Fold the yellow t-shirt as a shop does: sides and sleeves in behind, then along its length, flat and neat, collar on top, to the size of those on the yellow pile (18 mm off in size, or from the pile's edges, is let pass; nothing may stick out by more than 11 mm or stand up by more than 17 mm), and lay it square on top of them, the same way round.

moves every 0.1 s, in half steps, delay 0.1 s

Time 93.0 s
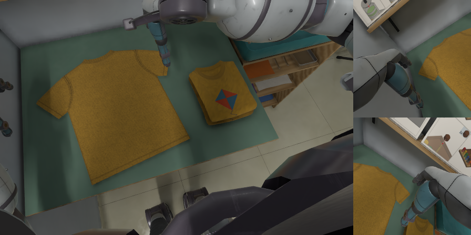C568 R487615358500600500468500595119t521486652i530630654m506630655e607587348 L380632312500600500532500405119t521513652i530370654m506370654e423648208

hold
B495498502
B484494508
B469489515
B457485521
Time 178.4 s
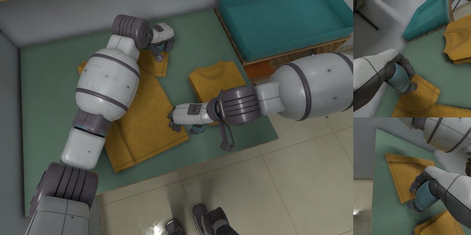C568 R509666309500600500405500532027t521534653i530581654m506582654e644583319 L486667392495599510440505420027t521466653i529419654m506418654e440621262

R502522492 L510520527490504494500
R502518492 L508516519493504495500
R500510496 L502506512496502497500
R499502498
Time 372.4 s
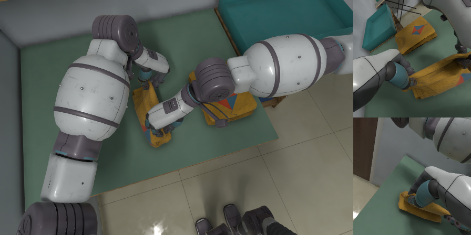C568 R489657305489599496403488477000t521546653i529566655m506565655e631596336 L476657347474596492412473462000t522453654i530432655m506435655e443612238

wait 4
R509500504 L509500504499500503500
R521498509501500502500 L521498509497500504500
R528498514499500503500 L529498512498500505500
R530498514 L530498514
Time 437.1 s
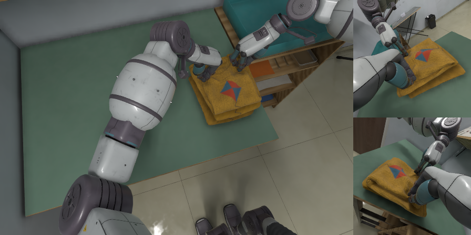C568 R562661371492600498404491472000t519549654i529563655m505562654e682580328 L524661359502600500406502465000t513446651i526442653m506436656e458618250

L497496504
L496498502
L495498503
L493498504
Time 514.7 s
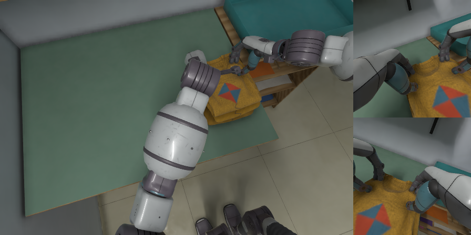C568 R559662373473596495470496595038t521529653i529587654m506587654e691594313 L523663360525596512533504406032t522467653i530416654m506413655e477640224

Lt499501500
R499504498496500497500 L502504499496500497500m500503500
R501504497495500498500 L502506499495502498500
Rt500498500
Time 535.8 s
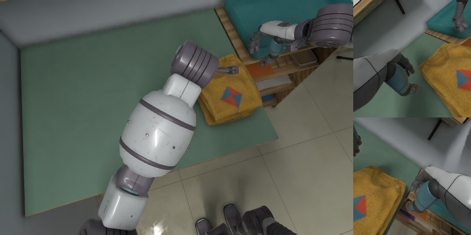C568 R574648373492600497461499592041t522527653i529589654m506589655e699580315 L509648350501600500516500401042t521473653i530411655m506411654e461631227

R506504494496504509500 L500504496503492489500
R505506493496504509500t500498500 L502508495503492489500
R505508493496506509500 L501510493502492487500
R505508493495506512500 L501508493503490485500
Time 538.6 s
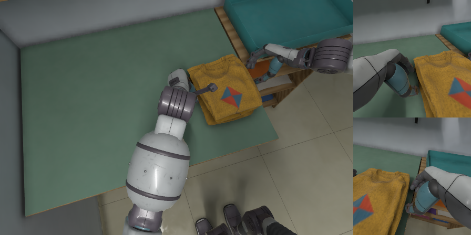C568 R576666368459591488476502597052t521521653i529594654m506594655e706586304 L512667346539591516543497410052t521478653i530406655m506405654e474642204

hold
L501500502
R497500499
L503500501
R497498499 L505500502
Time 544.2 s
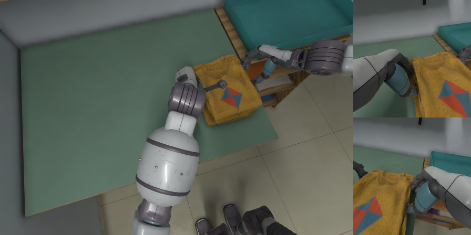C568 R570665366459591488476502597052t522521653i530594655m506594655e703589305 L518666348539591516543497410053t522479653i530406654m506405654e478644207

R508500502 L491502496
R508500502 L492502498
R508500502 L492500498
R509502504 L491500496
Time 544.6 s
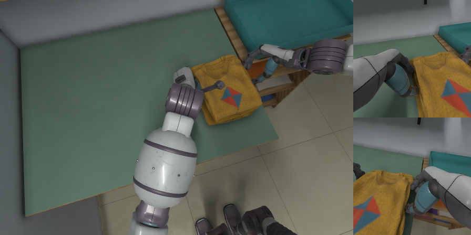C568 R572665366459591488476502597052t522521653i530594655m506594655e704589304 L517666348539591516543497410053t522479653i530406654m506405654e477643206

R509502504e505488504 L491500496
R508500502e506488503 L491502496
R508498502 L492500498
R508500502 L492500498
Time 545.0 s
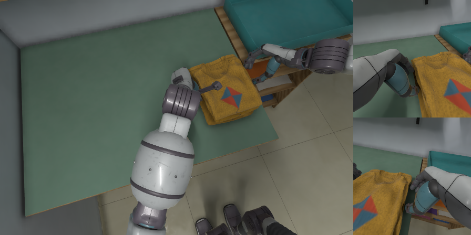C568 R574665367459591488476502597052t522521653i530594655m506594655e706586304 L514666347539591516543497410053t522479653i529406654m506405654e476643205

R508500502 L492500498
R508500502 L494502497
R505500502 L495500498
R504500503 L495500498
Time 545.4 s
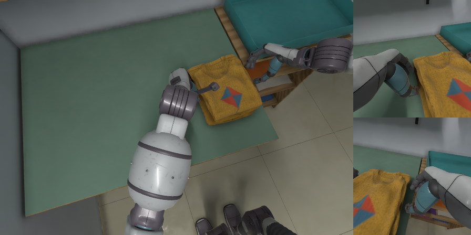C568 R576665368459591488476502597052t522521653i530594655m506594655e706585304 L513666346539591516543497410053t522479653i529406654m506405654e475642205

hold
hold
hold
R499500503501500497500 L499500503
R497500506502500495500 L497500506
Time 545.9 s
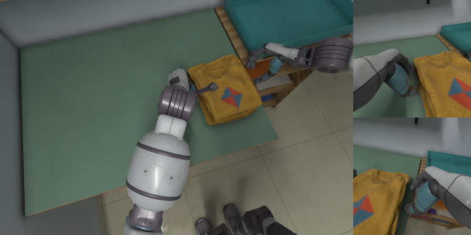C568 R576665368459591488476502597052t522521653i530594655m506594655e707585304 L512666346539591516543497410053t522479653i529406654m506405654e474642204

R493500508502500495500 L497500511e493496508
R491502509502500492500 L496502514
R490500512504500491500 L494502514
R491500514504500491500 L494502514
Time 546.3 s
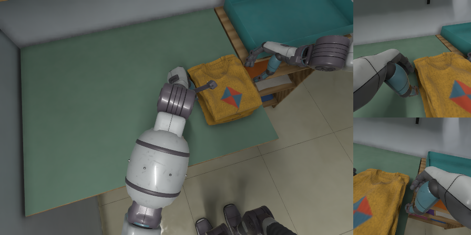C568 R575665370463592489477502597052t522521653i530594655m506594655e704586306 L512666348539591516543497410053t522479653i529406654m506405654e474642206

R492500515503502489500 L495500516
R491500514503502489500 L495500516
R489500513503500489500 L495502516
R489500513504500491500 L495500516
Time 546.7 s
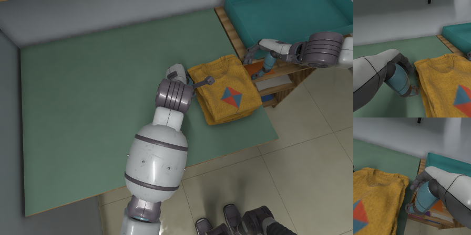C568 R574665373470595492478501597052t522521653i530594655m506594655e700588308 L510667352539591516543497410053t522479653i529406654m506405654e474641209

R490500512504500491500 L495500516
R494500510504500491500 L496502514
R494500510502500492500 L497502511
R495500507502500495500 L497500506
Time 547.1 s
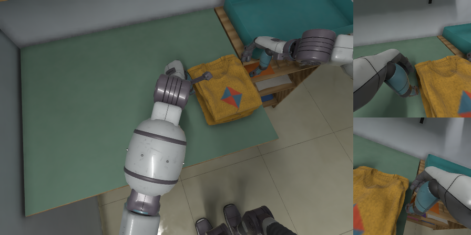C568 R572665376478597495478500597052t522521653i529594655m506594655e695591312 L509667356539591516543497410053t522479653i529406654m506405654e474641213

L497500504
hold
hold
hold
R498500501
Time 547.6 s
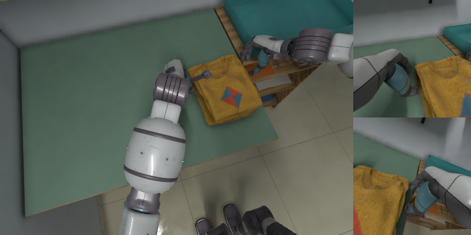C568 R571665377479598495478500597052t522521653i530594655m506594655e695591312 L509667356539591516543497410053t522479653i529406654m506405654e474641213

L503500501
R497502499 L504500503
R496502497 L505498502
R496500497 L505500502
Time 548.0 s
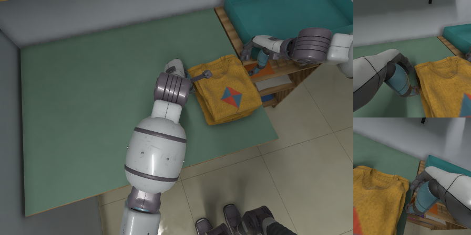C568 R571666377479598495478500597052t522521653i529594655m506594655e695591312 L509667357539591516543497410053t522479653i529406654m506405654e474641213

R495498498 L505500502
L505500502
R495500498 L505498502
R495500498 L506498503
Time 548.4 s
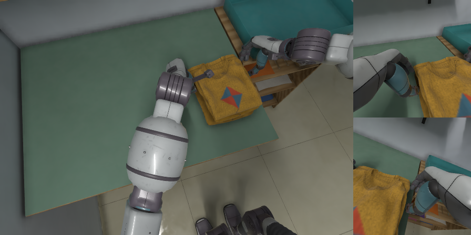C568 R570665376479598495478500597052t522521653i530594655m506594655e694591312 L511667357539591516543497410053t522479653i529406654m506405654e475641214

R495500498 L508500502
R495500498 L508500502
R495500498 L505500502
R495500498 L506498503
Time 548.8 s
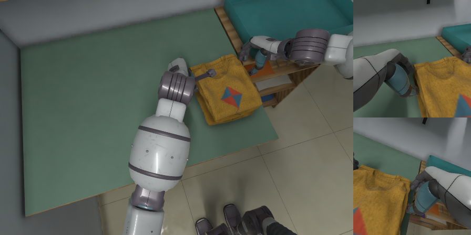C568 R569665376479598495478500597052t522521653i529594655m506594655e693592313 L512667357539591516543497410053t522479653i529406654m506405654e476642215

R492500498 L508498502
R492500498 L508500502
R494500497 L508500502t501500500
R494500497 L508502502t502501500
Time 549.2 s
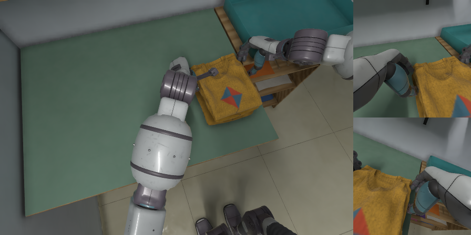C568 R568665376480598495477500597052t518522653i529595655m506594655e692593313 L514666358539591516543497410052t519478653i529406654m506405654e477642216

R492500498t504499500 L508502502
R492500498t505499501i501500500 L508502502t504501500
R491500496t506499501 L510502502t505501501
R491500496t507499501 L508504502t505501501
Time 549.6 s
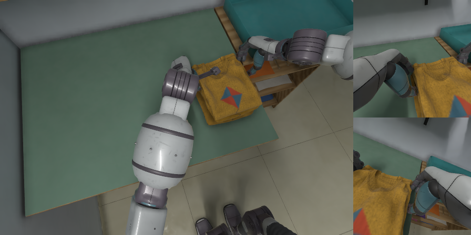C568 R567665375480598495478500597052t518522653i529595655m506594655e692593313 L515666358539591516543497410053t520479653i529406654m506405654e477642217

R491500496 L508504502
R492502498t508498500
R493502499500502500500t507499500 L505504502t502500500
R495502498t507499500 L505502502
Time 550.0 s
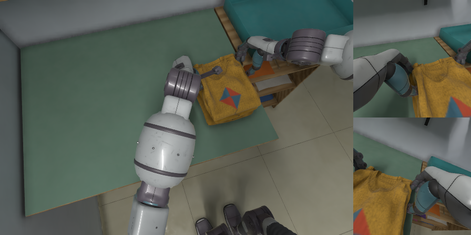C568 R566665375480598495477500597053t520521653i530595655m506594655e691593313 L516666359539591516543497410054t524480654i529406654m506404654e478642217

R494500497 L505502502t500499500
Lt499499500m500502500
Rt503501500
R500502500t500501500 Lt498499500
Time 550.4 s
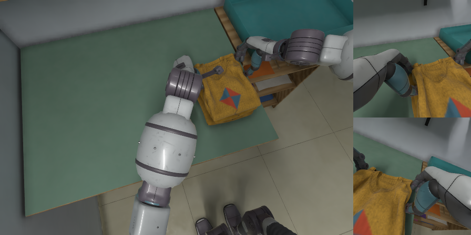C568 R565665375480598495478500597054t526520653i530595655m506594655e690594314 L517665359539591516543497410054t524479654i529406654m506404654e479643217

Rt499501500
Rt498501500 Lt497499500m499502500
Rt497501500
Rt497501500
Rt497500500
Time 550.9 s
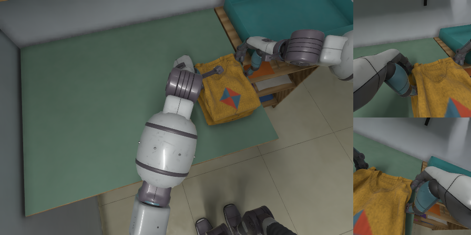C568 R565665375480598495478500598053t524521653i530595655m506594655e690594313 L517665359539591516543497410053t522479654i529406654m505405655e479643217

hold
Rt498500500 Lt498500499
Lm501501500
hold
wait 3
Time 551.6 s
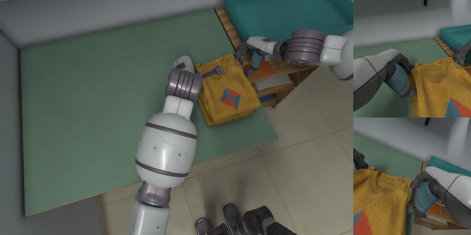C568 R565665375480598495478500598052t521521653i530595655m506594655e690594314 L517666359539591516543497410052t520478653i529406654m506406654e479643217

Lt500500501
Lt501500501
Li501499501
Lt501501500
hold
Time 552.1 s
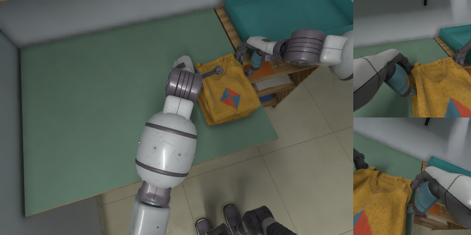C568 R565665375480598495478500598052t521521653i530595655m506594655e690594314 L517666359539591516543497410052t521478653i530405655m506406654e479643217

R501500502 L499502498t501501500i500500499
R504502503 L496502497m500499500
R505500502 L495502498
R505500502t500499500 L495502498
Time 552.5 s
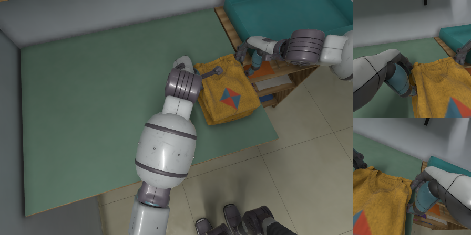C568 R566665375480598495478500598052t521521653i530595655m506594655e691594313 L516666359539591516543497410053t522479653i530405654m506406654e479643217

R505500502t501500500e504492503 L492502498
R505502502 L492502498
R506500503 L492502498
R508500502 L492502498
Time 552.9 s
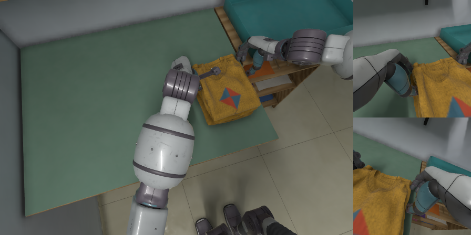C568 R567665375480598495478500598053t521521653i530595655m506594655e691593314 L515666358539591516543497410053t523479653i530405654m506405655e478642216

R508500502 L491502496t498500500
R508502502 L491502496
R508500502 L489500497
R508500502 L490500498
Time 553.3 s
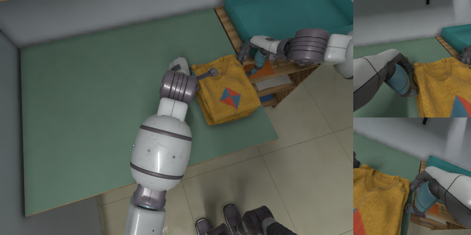C568 R569665376480598495478500598053t521521653i530595655m506594655e693592313 L513666357539591516543497410054t521479653i530405654m506405655e477642215

R506500503 L492500498
R507502501 L490500494
R511500499 L491500491
R512500493 L493500488
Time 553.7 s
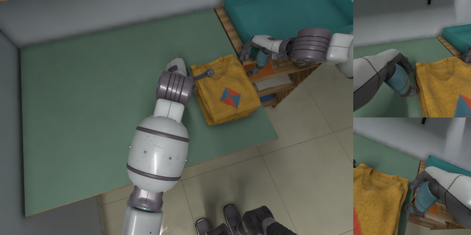C568 R571665376480598495478500598053t521521653i530595655m506594655e694591312 L510666356539591516543497410054t521479653i530405654m506405655e475641214

R513500491 L494500485
R512500489499500503500 L496500484
R510500488498500508500 L500500484
R510502488496498514500 L503502485
